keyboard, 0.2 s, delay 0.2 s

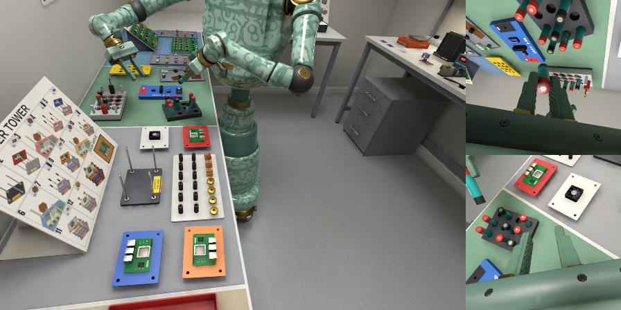R -329 445 945, 61 69 -39, -57 4 -82, 32. L -140 436 957, -58 72 39, -42 15 -90, 17. Base. Camera 1488, 6 65 76, 100 -9 0

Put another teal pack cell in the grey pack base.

R> d44 r16 s4 k6 l11 L> d10 r12 s24 i7 j11 x8
